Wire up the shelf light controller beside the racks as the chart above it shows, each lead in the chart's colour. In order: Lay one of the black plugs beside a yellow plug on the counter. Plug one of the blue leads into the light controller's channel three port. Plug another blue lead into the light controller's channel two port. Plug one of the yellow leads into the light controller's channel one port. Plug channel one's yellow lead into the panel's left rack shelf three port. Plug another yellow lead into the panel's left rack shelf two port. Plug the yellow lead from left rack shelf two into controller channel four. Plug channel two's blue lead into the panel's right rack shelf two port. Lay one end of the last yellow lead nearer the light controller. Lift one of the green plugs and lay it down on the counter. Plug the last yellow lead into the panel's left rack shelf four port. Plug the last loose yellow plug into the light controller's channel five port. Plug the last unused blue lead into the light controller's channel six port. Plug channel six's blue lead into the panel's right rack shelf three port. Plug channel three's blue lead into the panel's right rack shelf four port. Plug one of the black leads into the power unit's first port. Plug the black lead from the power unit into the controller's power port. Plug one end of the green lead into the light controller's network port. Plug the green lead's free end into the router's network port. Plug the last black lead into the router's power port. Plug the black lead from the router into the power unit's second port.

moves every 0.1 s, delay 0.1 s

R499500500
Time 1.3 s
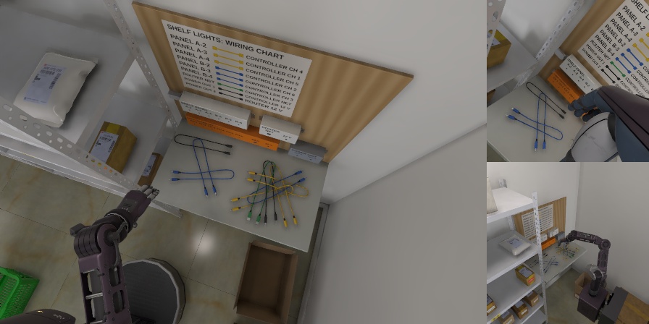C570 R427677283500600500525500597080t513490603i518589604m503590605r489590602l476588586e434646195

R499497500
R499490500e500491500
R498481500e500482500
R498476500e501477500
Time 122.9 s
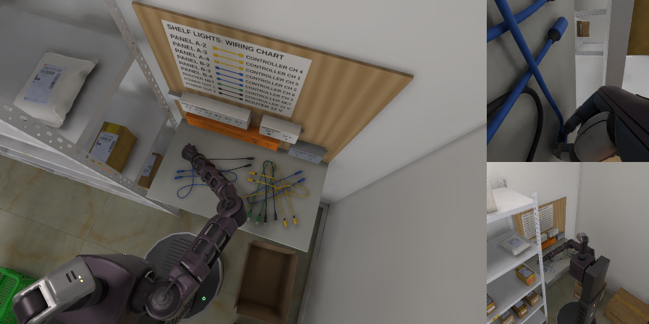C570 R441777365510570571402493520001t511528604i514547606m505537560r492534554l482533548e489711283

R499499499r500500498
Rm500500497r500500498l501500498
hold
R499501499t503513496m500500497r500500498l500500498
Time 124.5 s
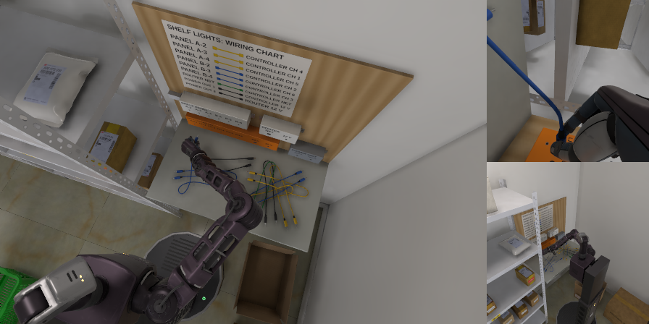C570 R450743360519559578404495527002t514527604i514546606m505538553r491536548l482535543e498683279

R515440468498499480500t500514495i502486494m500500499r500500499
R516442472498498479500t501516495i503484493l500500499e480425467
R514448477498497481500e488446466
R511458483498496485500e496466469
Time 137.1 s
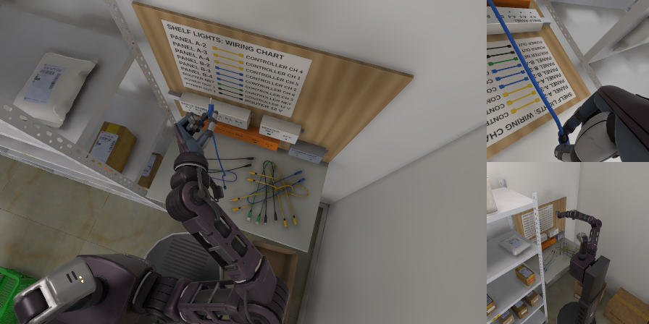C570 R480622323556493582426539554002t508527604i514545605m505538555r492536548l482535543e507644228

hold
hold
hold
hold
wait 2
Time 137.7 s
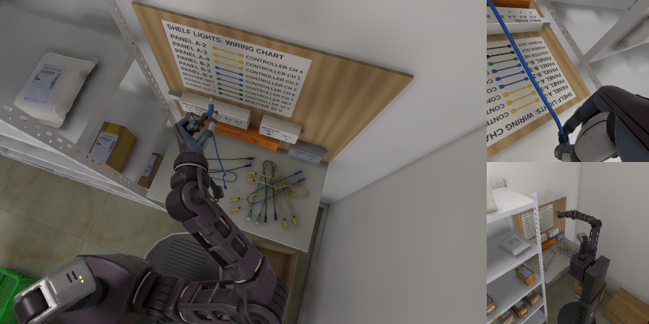C570 R480622323556493582426539554002t508527604i514545605m505538555r492536548l482535543e507644228

hold
hold
hold
hold
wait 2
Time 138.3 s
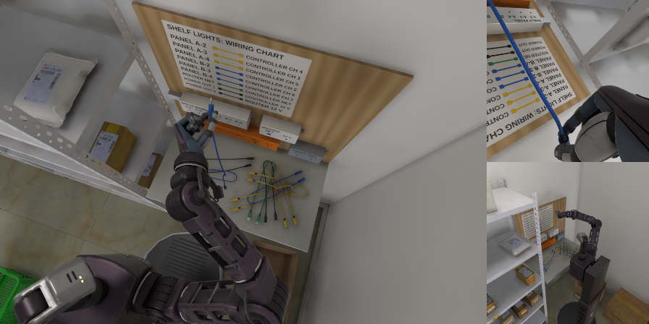C570 R480622323556493582426539554002t508527604i514545605m505538555r492536548l482535543e507644228

hold
hold
hold
hold
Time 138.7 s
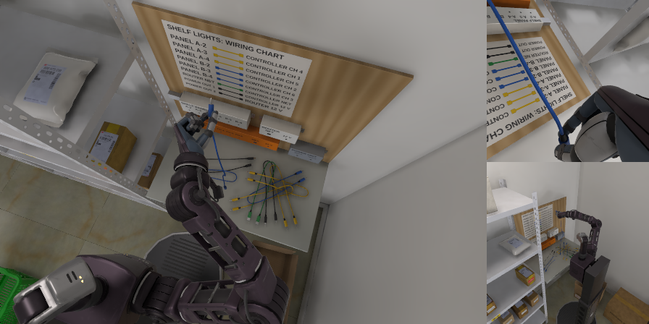C570 R480622323556493582426539554002t508527604i514545605m505538555r492536548l482535543e507644228

hold
hold
hold
hold
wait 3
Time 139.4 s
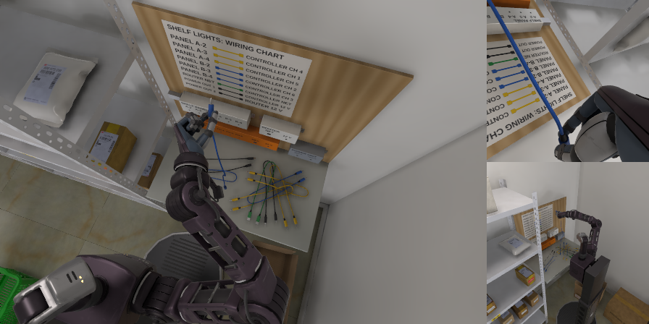C570 R480622323556493582426539554002t508527604i514545605m505538555r492536548l482535543e507644228

hold
hold
hold
hold
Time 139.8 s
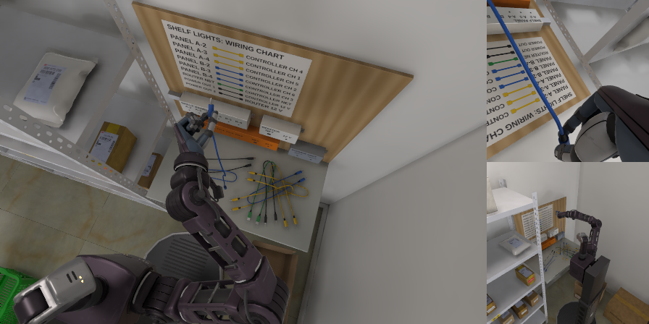C570 R480622323556493582426539554002t508527604i514545605m505538555r492536548l482535543e507644228

hold
hold
hold
hold
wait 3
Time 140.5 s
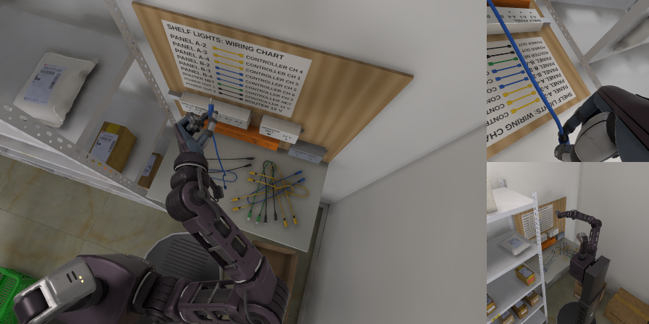C570 R480622323556493582426539554002t508527604i514545605m505538555r492536548l482535543e507644228

hold
hold
hold
hold
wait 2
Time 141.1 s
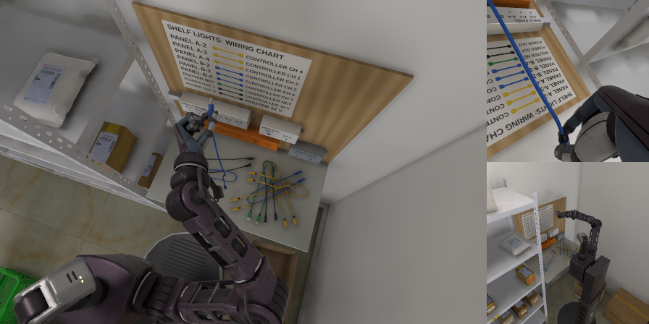C570 R480622323556493582426539554002t508527604i514545605m505538555r492536548l482535543e507644228

hold
hold
hold
hold
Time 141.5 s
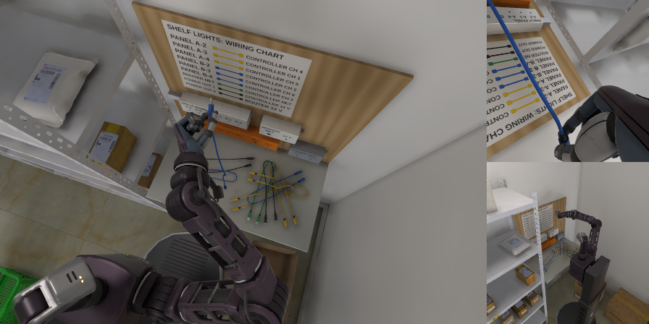C570 R480622323556493582426539554002t508527604i514545605m505538555r492536548l482535543e507644228

hold
hold
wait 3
R512513502495504500500
R527526505490508501500
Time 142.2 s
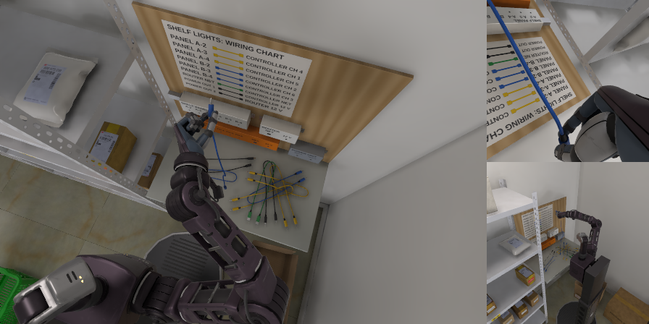C570 R481622323557493582426539555002t508527604i514545605m505538555r492536548l482535543e507644228

R539536508486510502500
R539539509486509502500
R518542507487503499500e506509501
R491543504488495496500r500500501l500499501
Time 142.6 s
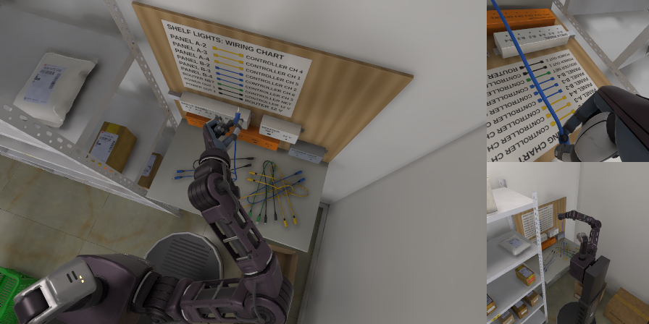C570 R496637325566508575431547555002t508527604i514545605m505538555r492536548l482535543e509648229

R468542498489489494500t501510498i502491497
R457540494490485493500t500511497i502489496m500500499r500500499l500500499
R452538490491482492500t500512496i502488495
R451536487491481493500t501513495i502486494e500501503
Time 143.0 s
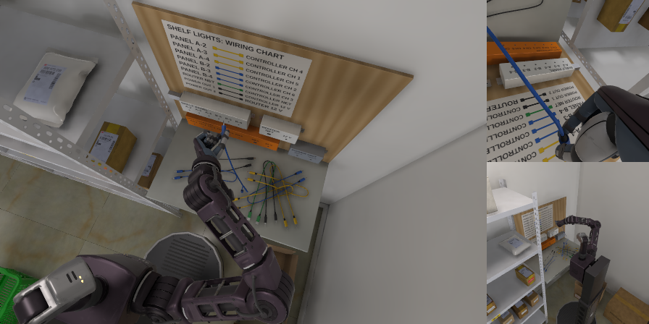C570 R483654325555515582429560537001t507528604i514545606m505538554r492536548l482535544e511650230

R450536485491481494500t503514495i503485493m500500499r500501499e499499504
R451536484492481494500t504514496e498498506
R452537484491480495500t507507498i501494497
R453539484490479497500i501497499
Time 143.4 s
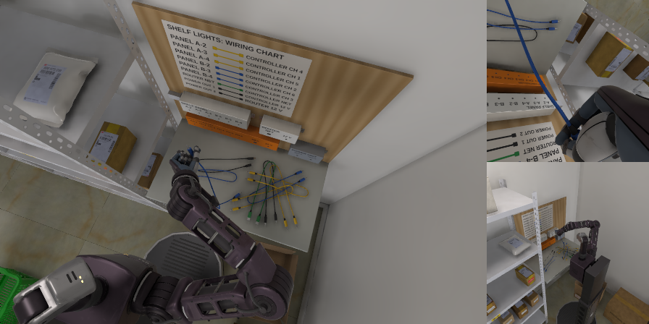C570 R464669319534520592429569511000t506536601i516535601m505538553r492536547l482535543e510650232

R454539484490479498500
R455538484490479500500i500496498
R454538483489479501500t505506499i500495498e495502522
R455537485488480504500e493503526
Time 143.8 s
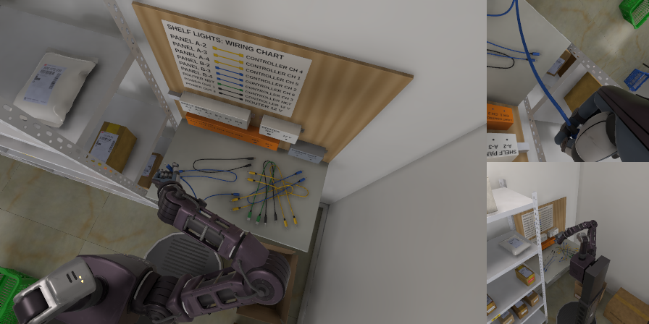C570 R445685313507533594431570481000t508537601i516535602m505538553r492536547l482535543e509651239

R457535495485482507500
R460533508482486511500t506507498
R469530526480492515500t506508497i501494497
R480527539480499518500
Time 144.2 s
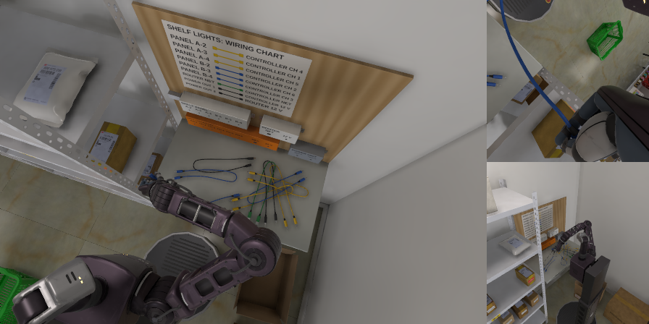C570 R428699312483551584432555453000t507537602i516535602m505538553r492536547l482535543e506653252

R495525547482505518500t506507498
R509525549484510518500e500541524
R524527546487514517500e506541511
R535529543489516517500e510541502
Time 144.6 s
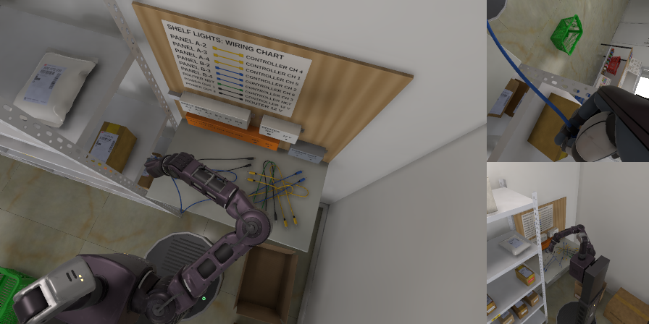C570 R427710330474565572417523449000t508537602i516534602m505538553r492536547l482535543e505668267

R538531539490517516500
R536535538490518517500t505505498i500496498
R530539540492518517500t505506498i500495498
R526541540493517516500t505507498i501494497
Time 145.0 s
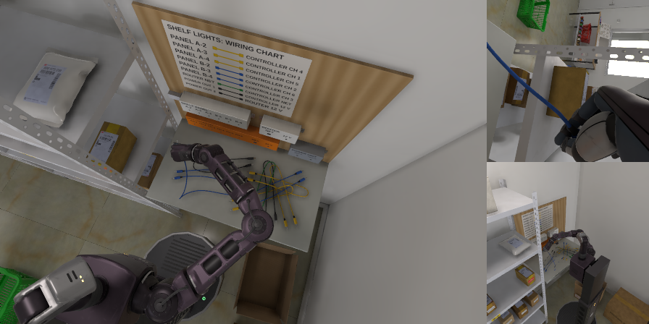C570 R442723346474569568405496468000t507537602i516535602m505538553r492536547l482535543e507685268

R524540534494518515500
R525540525494520515500i500494497
R523543515494522515500t506508497
R521545510495523514500e498544486
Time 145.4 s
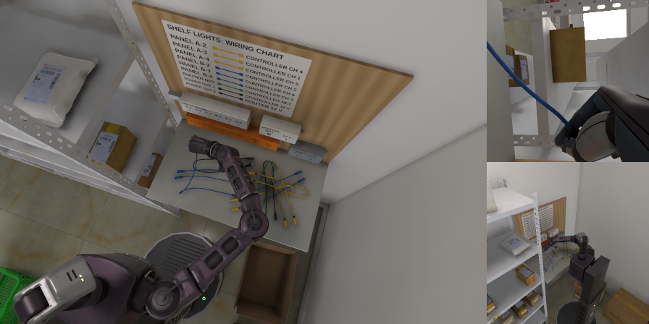C570 R453740358476569568404473494000t507537602i516534602m505538553r492536547l482535543e505703270

R518539518498524510500
R516528528501524506500t505510498i501492496
R511515529503520503500
R506507521503514501500
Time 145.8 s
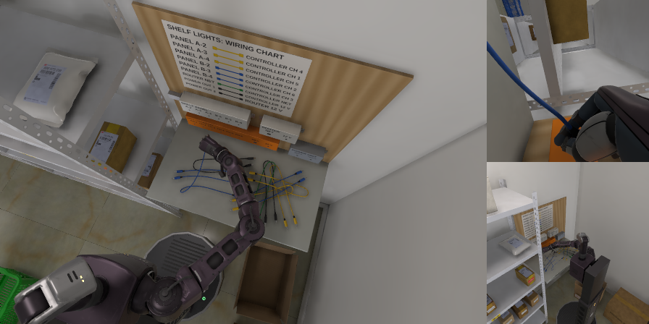C570 R461754367489569572411461524000t507537602i516534602m505538553r492536547l482535543e502717268

R502501511t507511496i502490495
Rt506510497i501492496
Rt506507498i501494497
hold
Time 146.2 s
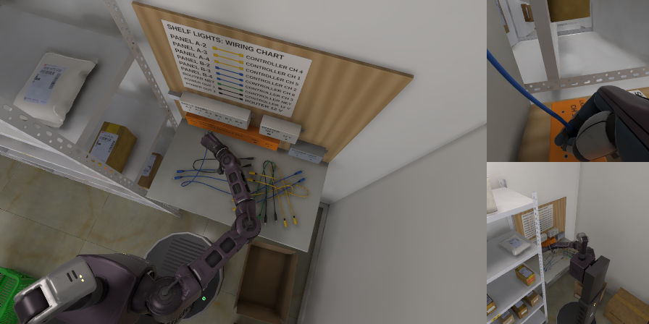C570 R463755371495567574414460531000t506537602i516534602m505538553r492536547l482535543e499720270

hold
hold
hold
R498498499
hold
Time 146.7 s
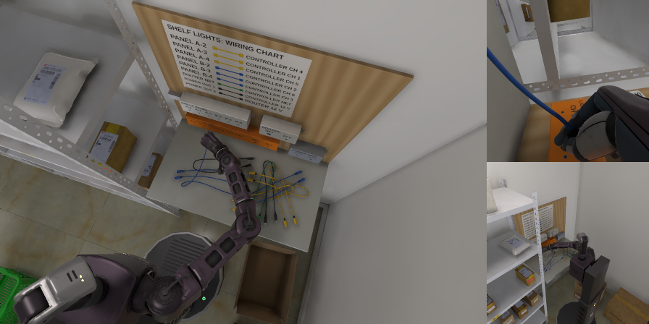C570 R463755371495567574414460531000t507537603i516534602m505538553r492536547l482535543e499719270

hold
R499499499
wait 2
R496502494499503496500
R494505488498505492500t506508498i500496498
R493512482498508489500t506509497i501495497
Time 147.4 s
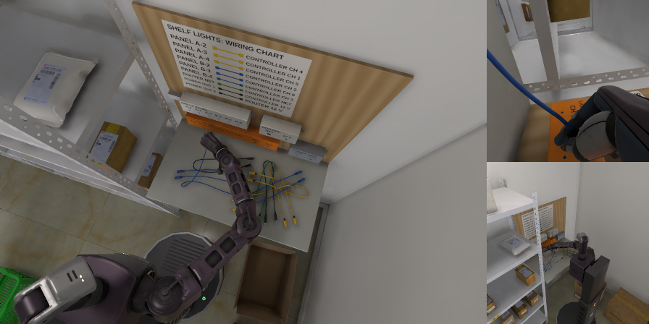C570 R463755370497568574414461532000t507537603i516534602m505538553r492536547l482535543e500718270

R493521481497509487500t506510497i501493497
R497528483496509486500t507512496i502492496e491453522
R501532488495510485500i502491496e482468524
R503534494495510485500e474483527
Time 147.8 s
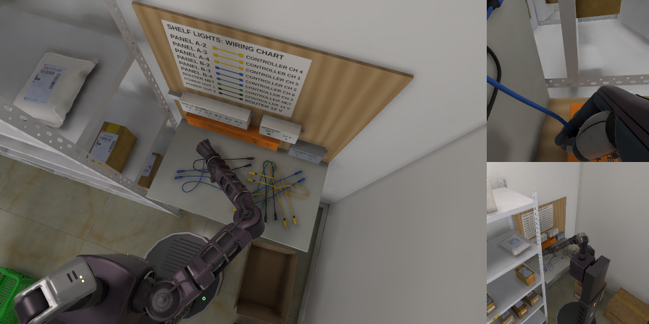C570 R461763364517569570413477543000t506538602i515535603m505538553r492536547l482535543e501701275

R503532499496510485500i502491495
R502524503497508487500
R500514504498506490500
R499506503
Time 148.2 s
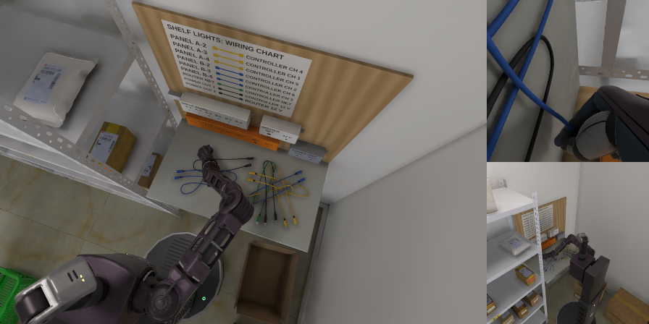C570 R463775363538568563417496555000t506538602i516533602m505538553r492536547l482535543e491696285

R499502501499501498500t507510497i501495498
Rt506508498i500498499
Ri501497499
Ri501496498
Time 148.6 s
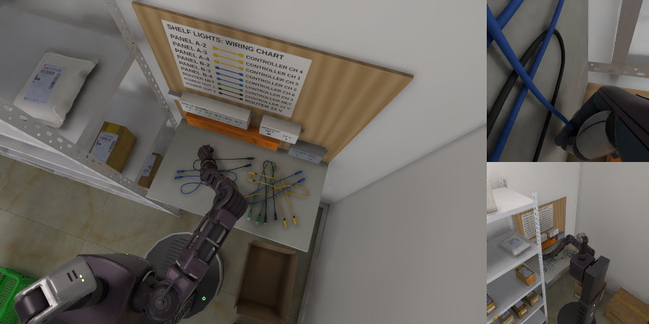C570 R464777363543567561418500557000t506538603i515534602m505538553r492536547l482535543e488696287

Ri501495498
Rt506507498i499494497
hold
hold
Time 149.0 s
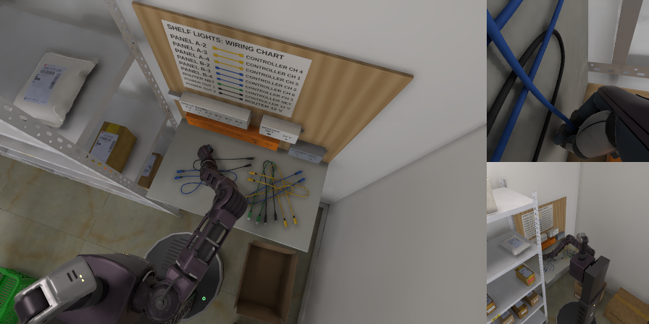C570 R463777363543567561418501557000t508539603i517535603m505538553r492536547l482535543e488696287

Rt505501500i499498499m500500502r500499501l500500501
Rt505490501i498510502m500498504r500497503l500499503
Rt505482501i498523503m500499509r500498507l501498506
Rt506482501i498526502m500499509r500499505l501499504
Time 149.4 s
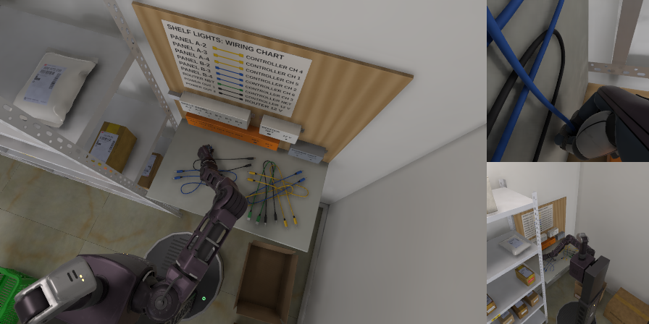C570 R464777363543567561418500557000t507536603i516535603m505537553r492535548l481535544e488696287

Rt505485501i497523500r500500503
Rt501494500i498509499r500500502l500500501
Rt500499500i499501500l500499502
Rr500500502
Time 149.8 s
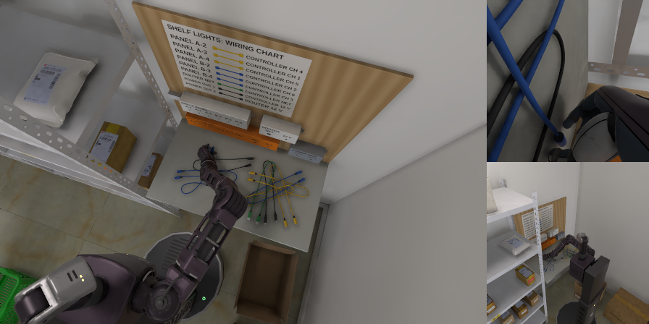C570 R464777363543567561418500557018t513518604i513561605m505536562r492534553l482533548e488696287

hold
hold
hold
hold
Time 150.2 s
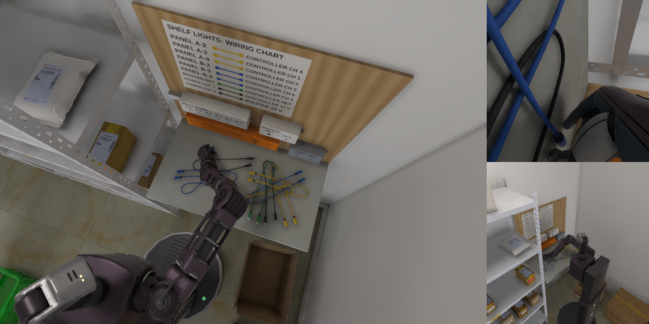C570 R464777363543567561418500557016t513519604i513560605m505536562r492534555l482532550e488696287

Rt500502500i500498500
Rt501514497i502485496m500500499r500500499l500501499
Rt500503500i500496500m500500501r499500500l500501500
Rt501516495i502484495m500500499r500500499l500501499
Rt499498501i499503501m500500501r500500501l500500501
